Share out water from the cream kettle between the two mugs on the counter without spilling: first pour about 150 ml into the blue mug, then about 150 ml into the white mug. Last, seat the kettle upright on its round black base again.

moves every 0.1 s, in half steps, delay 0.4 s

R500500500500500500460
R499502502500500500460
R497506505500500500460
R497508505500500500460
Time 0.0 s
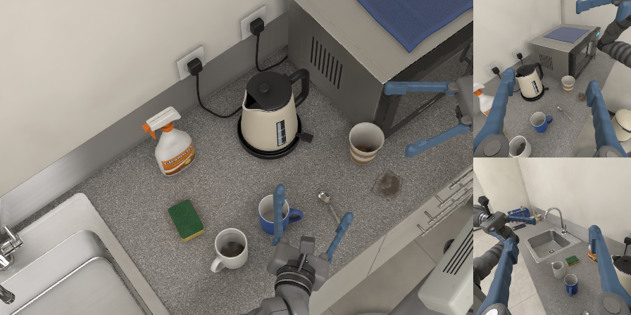C563 R559769402402507483483501599124e632831463 L520786368524529593591525468124e453832297

R498506504500500500460
R499502502500500500462
R500500500
hold
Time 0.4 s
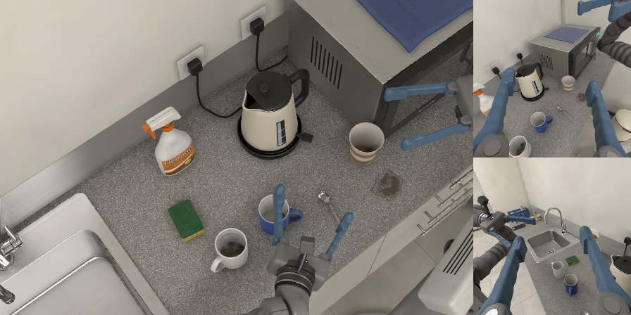C563 R559770403402507483483501599084e633832463 L520786368524529593591525468124e453832297

hold
hold
hold
hold
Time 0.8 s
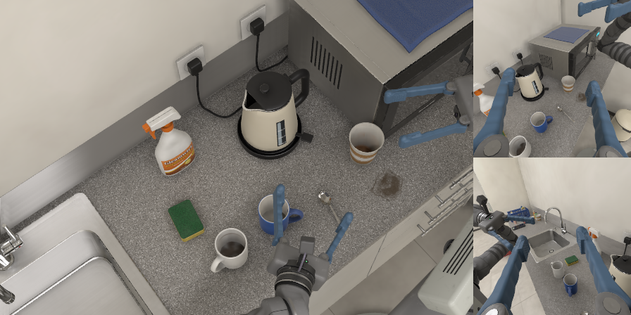C563 R558770403402507483483501599077e633833463 L520786368524529593591525468124e453832297

hold
R500500496502498501500
R498500490504494500500e500500500
R495502479506490501500e502500501
R492502471510486503500e504500500
R493502462512482504500e503502499
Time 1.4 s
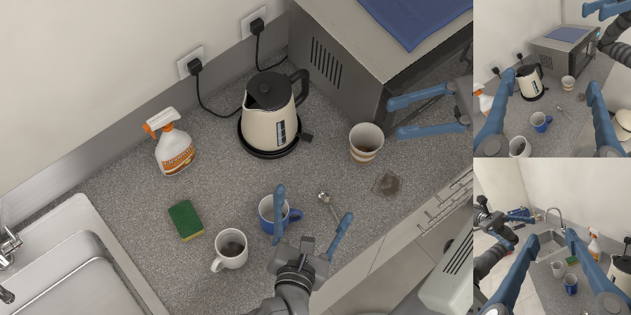C563 R558770403402507483483501598046e633833463 L520786368524529593591525468124e453832297

R493502453513478505500e503502499
R493502444514472507500e503502499
R495502436514468507500e504504500
R497500431512464511500e504506500
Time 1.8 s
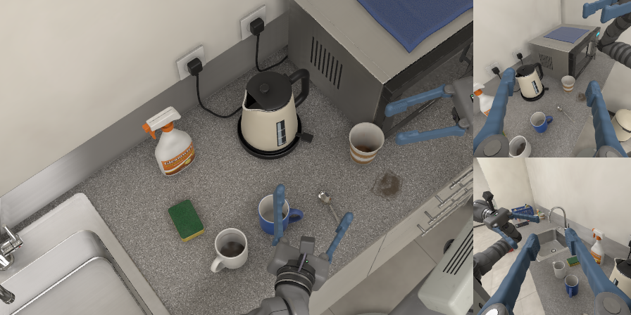C563 R557770399403507476476496597046e633833463 L520786368524529593591525468124e453832297

R500498426511462513500e504506500
R505494421508458515500e504506500
R510488420504456518500e505506498
R515480422498456521500e507508499
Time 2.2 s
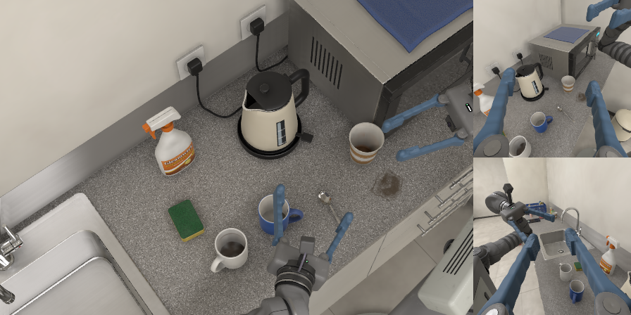C563 R556770389408506460460486591046e634833463 L520786368524529593591525468124e453832297

R519470429490456524500e507508499
R521462439483458525500e507510499
R519450454475462526500e505510498
R517442471468466526500e505510498
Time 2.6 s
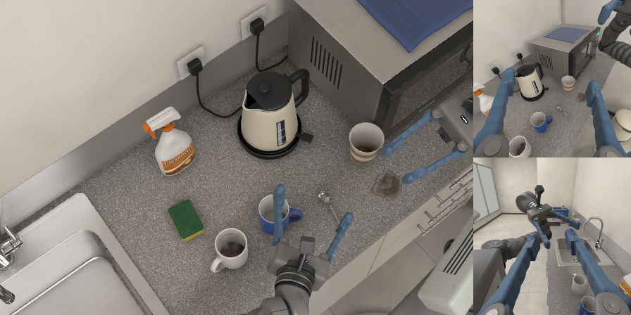C563 R558769375420499439441478578046e635833463 L520786368524529593591525468124e453832297

R509432491461474527500e507510499
R499428515455482526500e507510499
R483428541447492524500e508510497
R468432567442504520500e510510498
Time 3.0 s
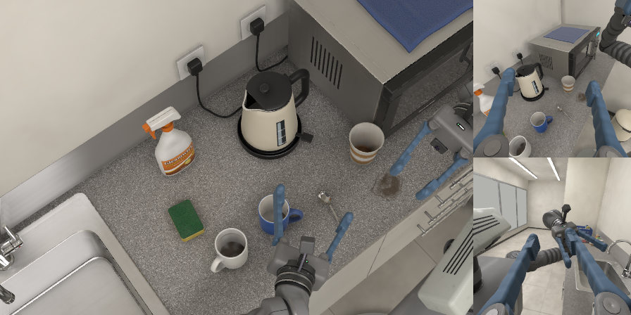C563 R561761366438480424428477565046e636834462 L520786368524529593591525468124e453832297

R449444593439514513500e510510498
R436460615439524509500e513508498
R419484638438536502500e514506498
R406510654441546492500e514506498
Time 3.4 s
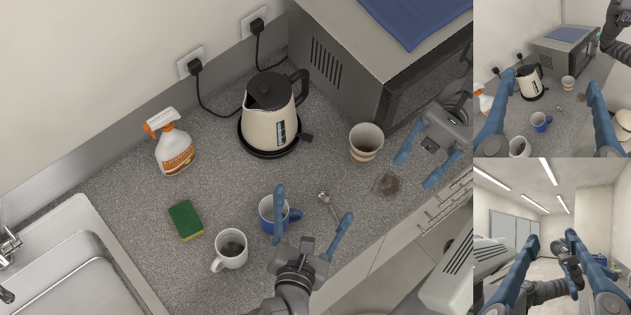C563 R559749371447451430426486566046e638835462 L520786368524529593591525468124e453832297

R401540665446554483500e514506498
R400570671452560475500e514504498
R403600673456564468500e514502498
R414626670462568460500e514502498
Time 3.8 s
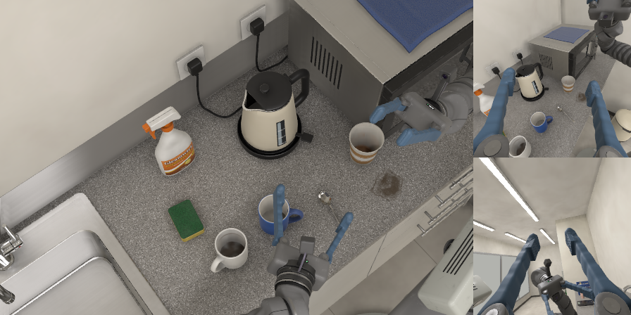C563 R547745392440430461438509578046e639837462 L520786368524529593591525468124e453832297

R428648661470568453500e513500498
R445664649477566445500e513502498
R463676636483564442500e512502499
R481680623488560437500
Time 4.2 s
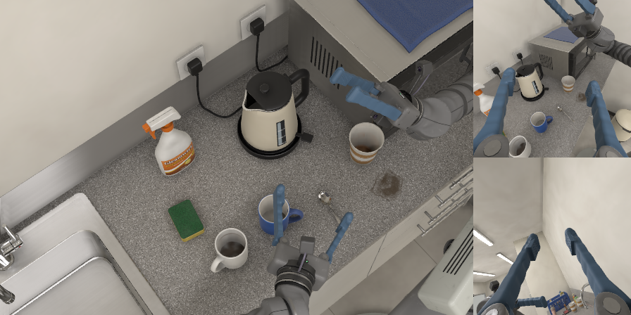C563 R530759421423437503472539588046e642838461 L520786368524529593591525468124e453832297

R498678607493554435500
R513670592497550436500
R525660578499544436500
R533648567503538438500
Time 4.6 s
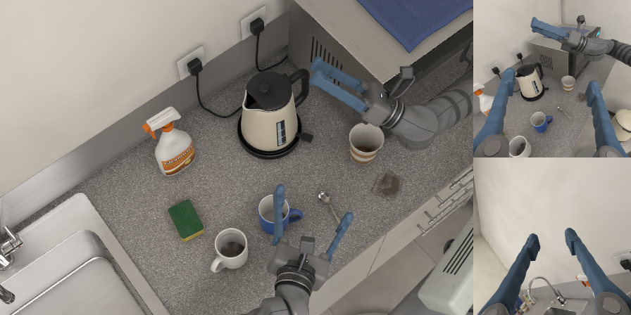C563 R523784442415461536514550586046e643839461 L520786368524529593591525468124e453832297

R539632554504532441500
R542618544504526445500e504498500
R542600536505522451500e503496499
R539584529504518457500
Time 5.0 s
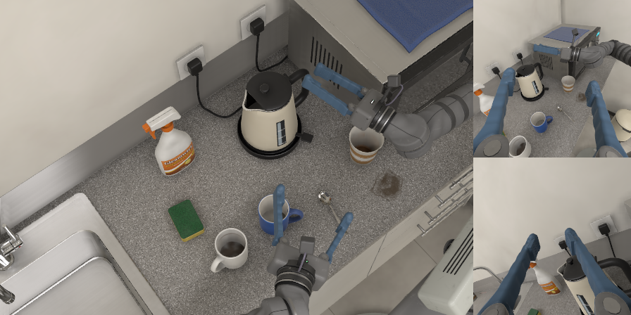C563 R525813458420493560553538576046e645840461 L520786368524529593591525468124e453832297

R535568523503514463500
R529552517502512470500
R521538511503508477500
R512524506
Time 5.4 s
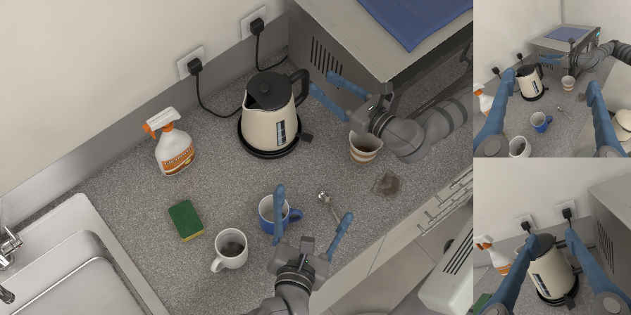C563 R533834466432515572574513566046e647840460 L520786368524529593591525468124e453832297

R507512504501502494500
R504504502499502497500
hold
hold
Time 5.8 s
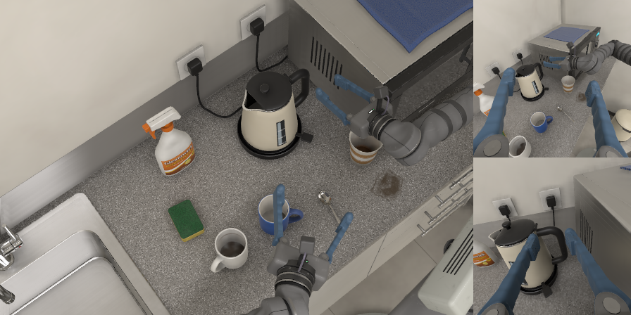C563 R537841468439523576578501562046e647841460 L520786368524529593591525468124e453832297

hold
R496508507502500501500
R491520513504502500500
R483540527506502501500
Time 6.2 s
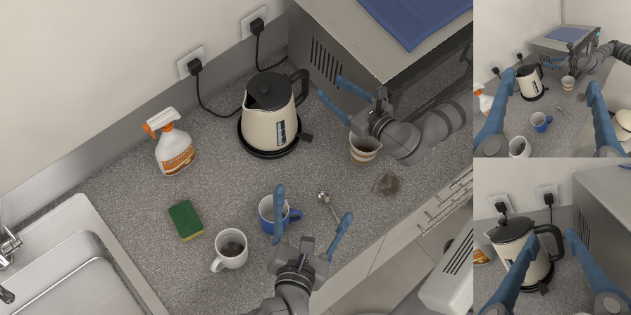C563 R537842468440524576579500562046e647841460 L520786368524529593591525468124e453832297

R476556537511504501500
R470570550512504502500
R465578554514506503500
R464570556512504502500
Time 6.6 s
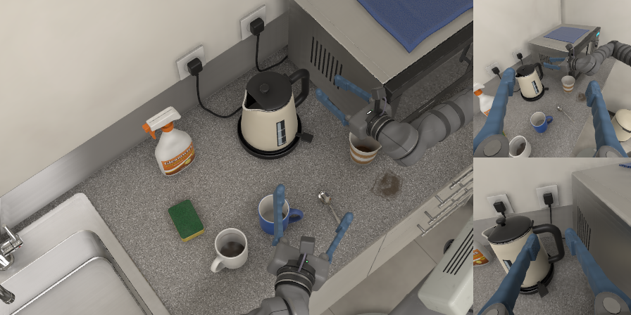C563 R536845470441523577579499561046e647843460 L520786368524529593591525468124e453832297

R464556551510502503500
R467534550506502501500e481504502
R466522548e480494503
R472510542
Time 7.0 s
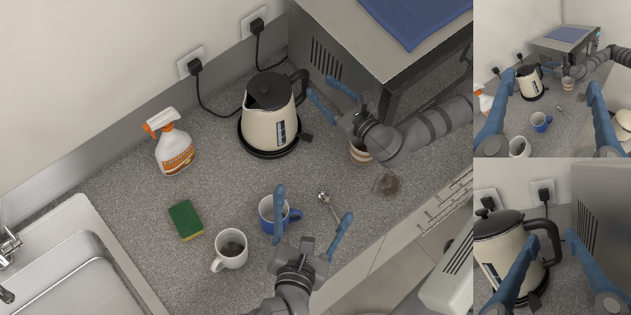C563 R530857479443516580581496558046e645849459 L520786368524529593591525468124e453832297

R478506534
R487502520
hold
hold
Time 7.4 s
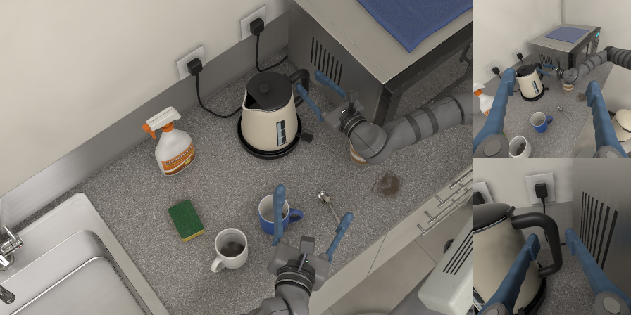C563 R525862487444514581582495558046e641849459 L520786368524529593591525468124e453832297

R500500500500500500460
R500500500500500500460
R500500500500500500460
hold
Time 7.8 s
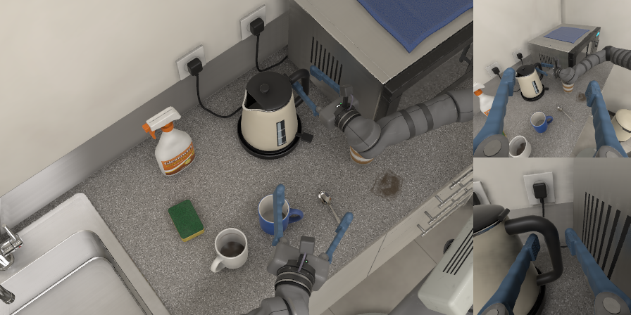C563 R523862490443514581582495558046e640849459 L520786368524529593591525468124e453832297

R500500500500500500467
hold
hold
hold
R499494497498500504500
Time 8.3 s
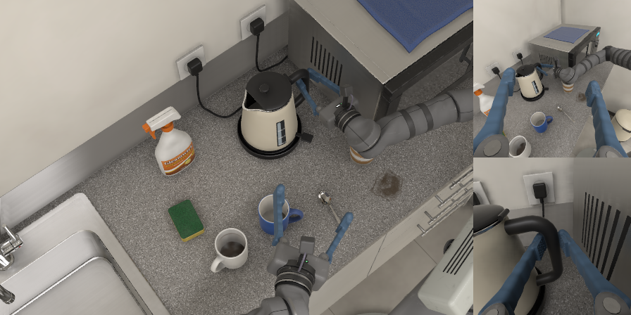C563 R523862490444514581582495557021e640849459 L520786368524529593591525468124e453832297

R499486497496500507500
R501470494493498514500
R502452492492498520500
R506436488493500521500
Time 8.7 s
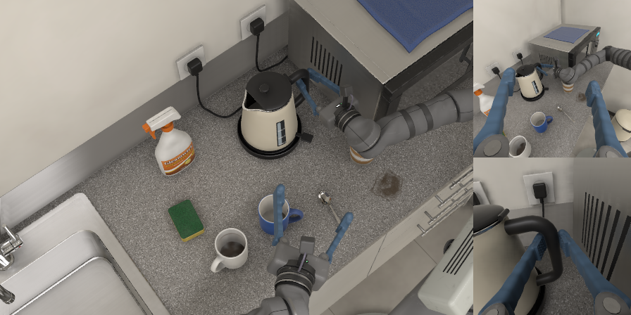C563 R523862490444514581582495557021e640849459 L520786368524529593591525468124e453832297

R508428484495500522500
R507434481497500519500
R506444485496500516500
R505464491496500512500
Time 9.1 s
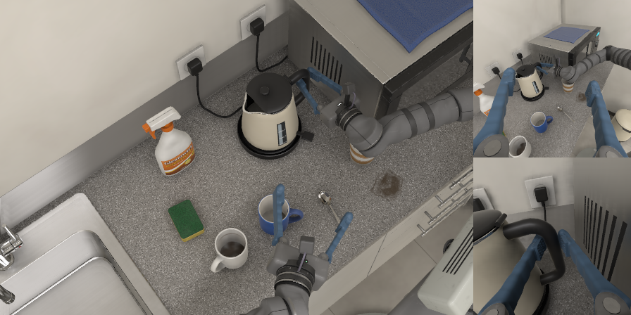C563 R523857489443513581582501558023e641848459 L520786368524529593591525468124e453832297

hold
hold
hold
R498496499493500510500
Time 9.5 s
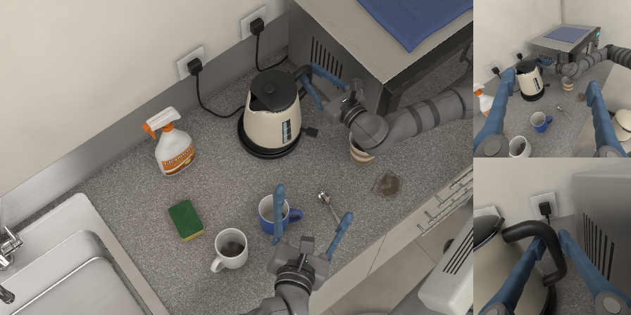C563 R524848486442509581581504558023e642846460 L520786368524529593591525468124e453832297

R500496500492500512500
hold
R501494498493500510500
hold
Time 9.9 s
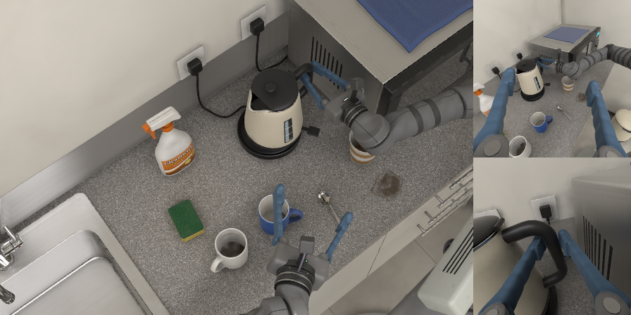C563 R525847486442509581581505558023e642846460 L520786368524529593591525468124e453832297

R501494498493500510500
hold
hold
hold
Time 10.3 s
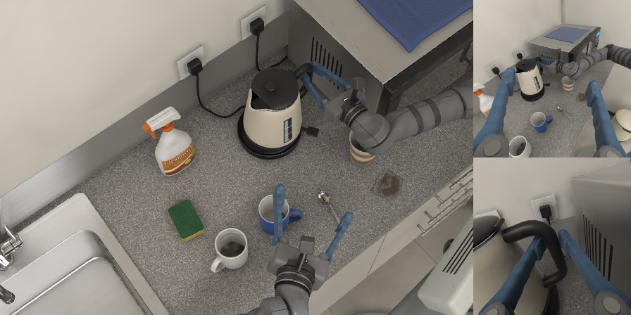C563 R524848486442509581581507558023e642847460 L520786368524529593591525468124e453832297

R498494495494498503500 L497508501498502499500
R494490490493496496500 L494516503497504501500
R491486482494492490500 L488528505496506500500
R487482473497488485500 L485534508494506499500
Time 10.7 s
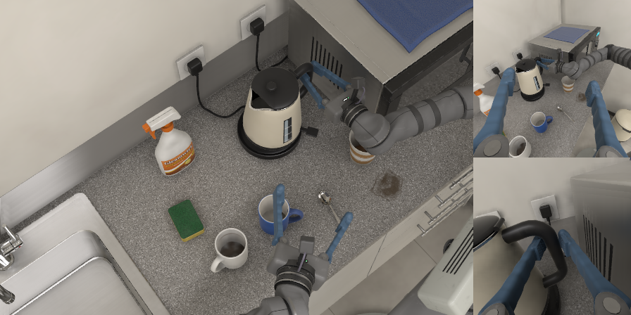C563 R525848486441509581581508558023e642847460 L520786368524529593591525468124e453832297

R484478467504484484500 L481544510493508501500
R480472460510482485500 L479552514491512500500
R477468457516478486500 L474562516488514501500
R477466454521478486500 L470570518487514500500e515564481
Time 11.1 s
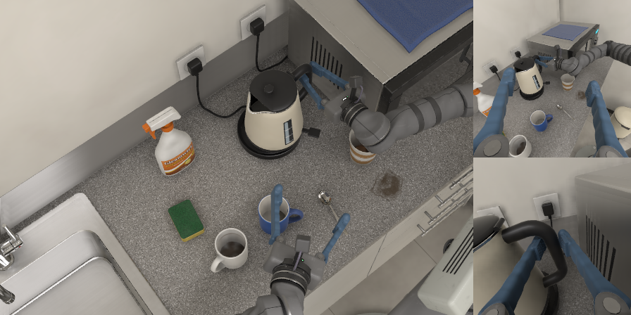C563 R523846484440514578579501561023e641844460 L518790369527531591590524465124e453837295

R475466453523476485500 L468574519487514500500
R476468451524476483500 L468576519487516500500
R474468450526474484500e500464504 L468576519486516502500
R476470451528474485500e502464505 L468576519486516502500
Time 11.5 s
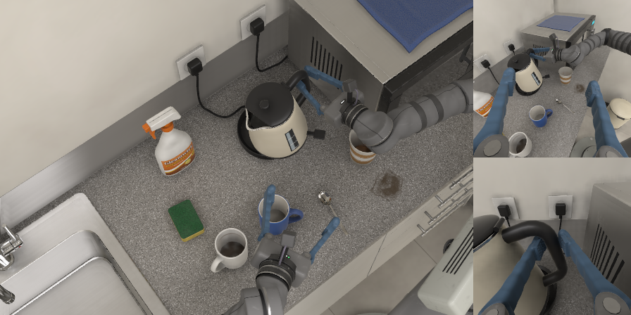C563 R519842477433514572571484569023e640840461 L514800372534537587587522457124e455847292

R476470451529474488500e503468504 L469576520486514502500
R476472451531474489500e501474503 L468576519487514500500
R476472451531474489500e501476503 L468576519487514500500
R476474451532476490500e499478502 L468576519487516500500
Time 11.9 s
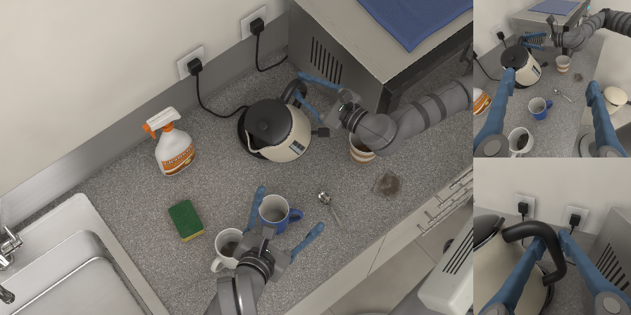C563 R515838469424511564557463573022e640834462 L508813376542543580583518447124e458856288

R476476451534476491500e499480502 L468576519486516502500
R476476451533476492500e499480502 L468574519486516502500
R475478449533476492500e499482502 L466574518486514502500
R477478450533476492500e497482501 L466574518487514500500
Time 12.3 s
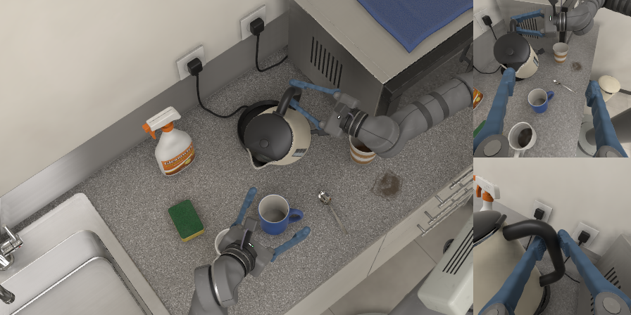C563 R511834461416506554542444571020e640830462 L503825379549549572577514438124e460861284

R476480451535478493500e496482500 L468576517487514500500
R476480451534478495500e495482502 L468574517487516500500
R477482454531480496500e493482501 L471568517487514502500
R478482455530482498500e493484501 L472560515490512502500
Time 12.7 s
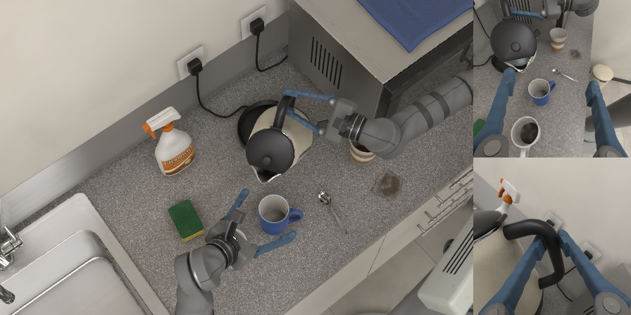C563 R507831452410500543529428563020e640827463 L497838383555555563571509430124e461862283

R482484461528484499500e493484501 L477550513490510502500
R485486468523486499500e494488499 L481542510493508501500
R490488477519490498500e496490500 L486532509493506501500
R493490483e497492501 L490526506495504502500
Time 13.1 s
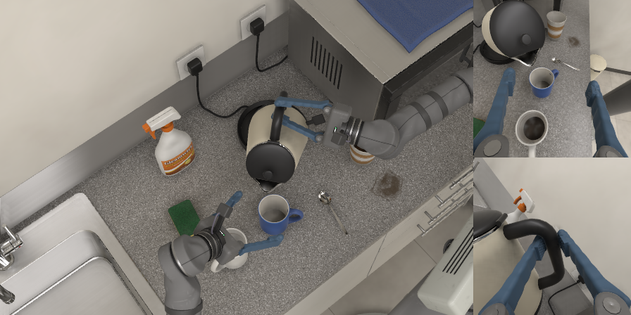C563 R502828444405496531520416550019e638824463 L492850386560559554565503424124e461862284

R496492491510496498500e497496501 L494516503
R498494495508498497500e500498500
Re500498500
R500494500505500498500e500498500
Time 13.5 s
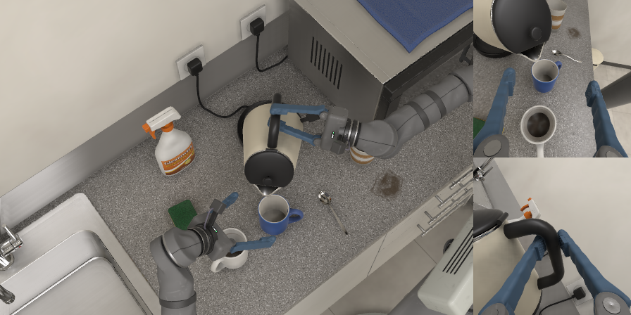C563 R500827440403494524516411542019e637823463 L490856387563561549562500421124e460862286

Re500498500
R500494500503500499500
R500496500503500499500
hold
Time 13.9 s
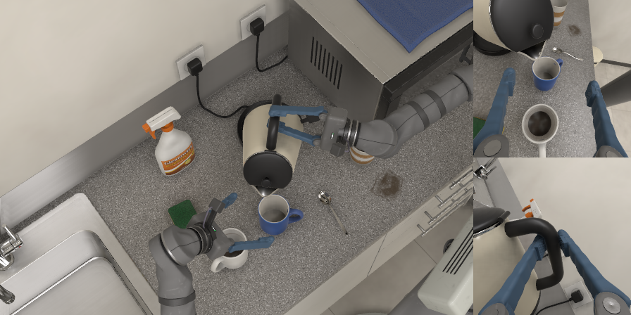C563 R500827439403495523514409539019e637822463 L489858388562562548561500421124e460862286

hold
R501494498
hold
hold
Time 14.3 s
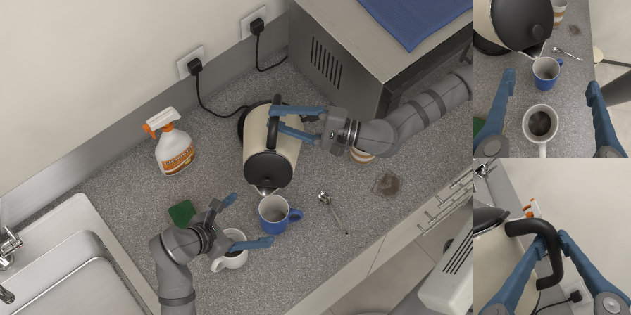C563 R500827439403496523513409538019e637822463 L489857388562562548561500421124e460862286

hold
hold
hold
R500496500503500499500
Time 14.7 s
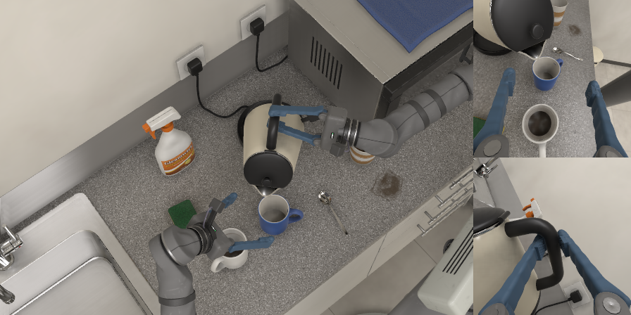C563 R500827439403496523513409538019e637822463 L489857388562562548561500421124e460862286

hold
hold
hold
hold
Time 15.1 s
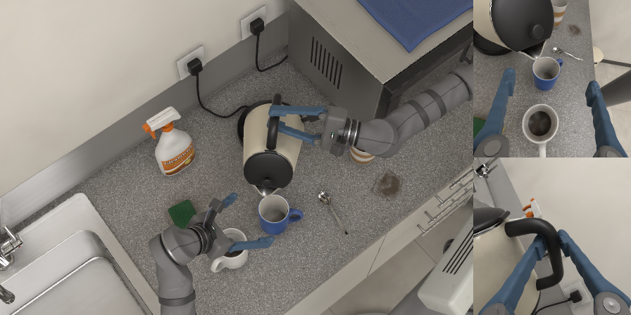C563 R500827439403496523513408538019e637822463 L489857388562562548561500421124e460862286

hold
hold
hold
hold
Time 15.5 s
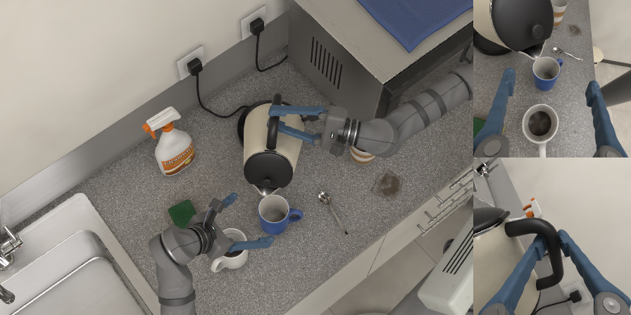C563 R500827439403496523512408538019e637821463 L489857388562562548561500421124e460862286

hold
hold
R499490484512498499500
R500484470521494495500
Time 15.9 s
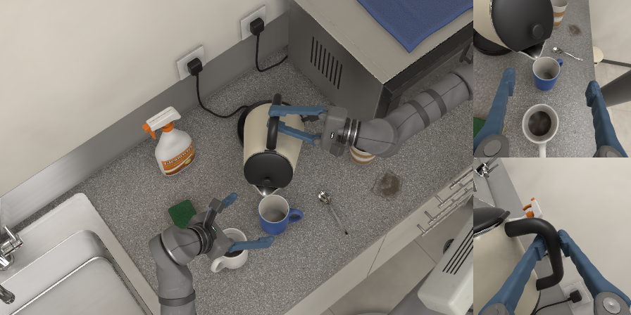C563 R500827439403496523512408538019e637822463 L489857388562562548561500421124e460862286

R499480459528492494500
R499482459529490492500
R501488464524490492500
R500494478520492492500
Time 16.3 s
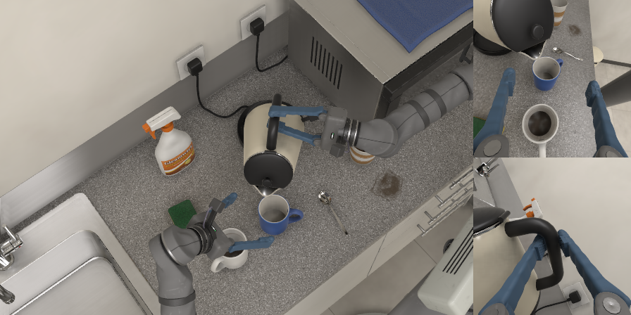C563 R500826437402496522511407534019e637820463 L489857388562562548561500421124e460862286

R500496482513494496500
R499494488510498498500
hold
R500492496507500499500
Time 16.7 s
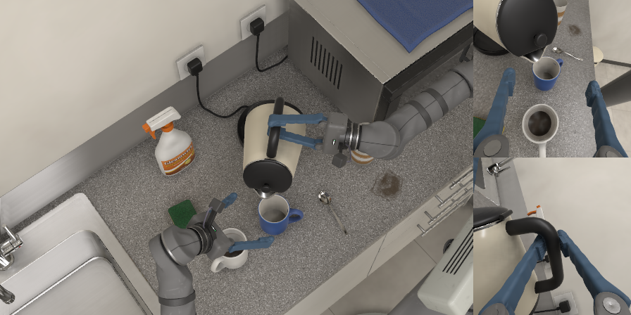C563 R500825431401498516505403522015e636815462 L489857388562562548561500421124e460862286

hold
hold
hold
R500496500
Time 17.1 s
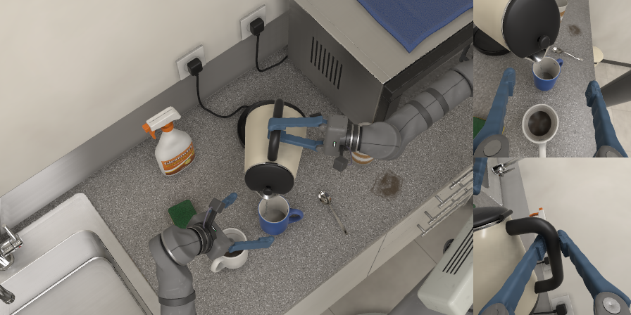C563 R500825430401499515504402519015e636815462 L489857388562562548561500421124e460862286

hold
hold
hold
hold
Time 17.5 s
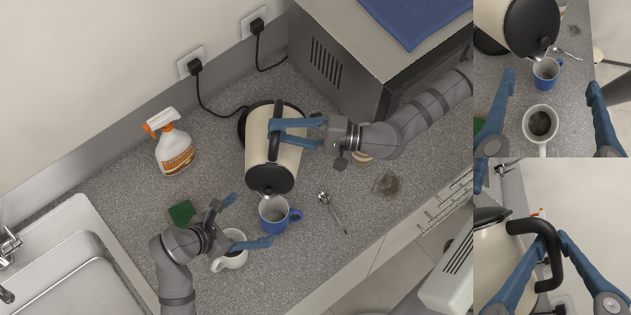C563 R500825430401499515503402519015e635814462 L489857388562562548561500421124e460862286

hold
R501492494509500500500
R500488487512500499500
R499488484513500500500
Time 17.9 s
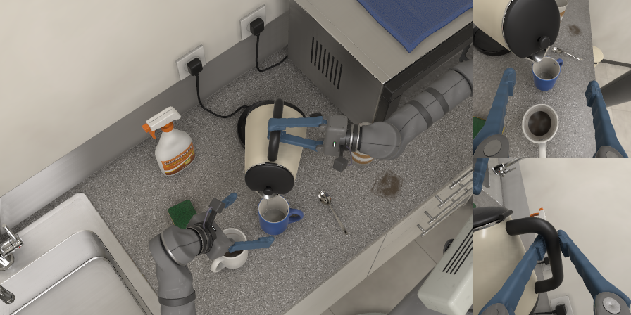C563 R499825430401499515503402519015e635814462 L489857388562562548561500421124e460862286

R498488486511500501500
R501490489509500500500
R500492491509500500500
R500490491509500500500
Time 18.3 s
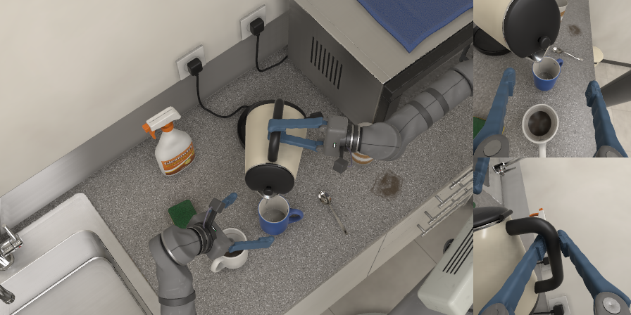C563 R499824428401499515503401515015e634813462 L489857388562562548561500421124e460862286

R499492493509500500500
R501492494
R501494494509500500500
R500494496
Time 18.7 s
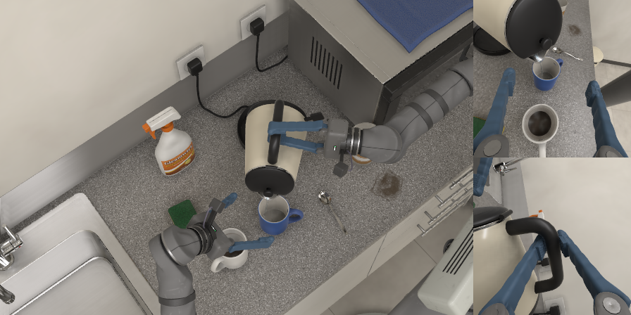C563 R499823427401499515503401512015e633812462 L489857388562562548561500421124e460862286

hold
hold
hold
hold
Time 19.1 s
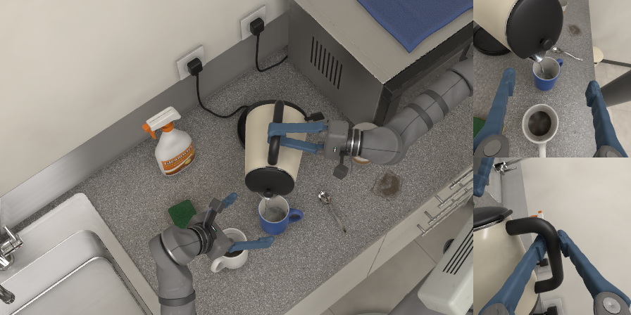C563 R499823426401498515503401510015e633812462 L489857388562562548561500421124e460862286

hold
hold
hold
R501494494507500499500
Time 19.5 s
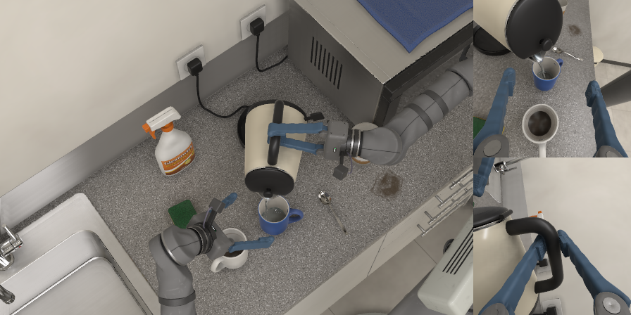C563 R499823426401498515503401510015e633812462 L489857388562562548561500421124e460862286

R501492489509500500500
R500490487511500501500
R499490488511500501500
R500492491
